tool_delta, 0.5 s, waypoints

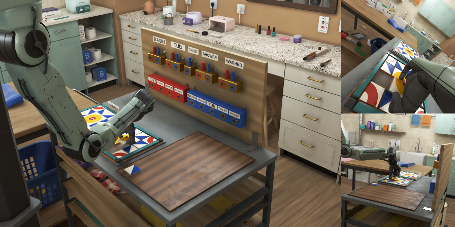R -231 852 1443, -4 100 -2, -61 -1 79, 25, tips 22 26 129, 22 86 131, 8 54 75, -13 51 67. Base. Camera 893, -2 45 89, 100 4 0

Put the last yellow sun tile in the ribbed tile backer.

R504516513499501490484t500509498i501492497m500500501r500500500 B500500500
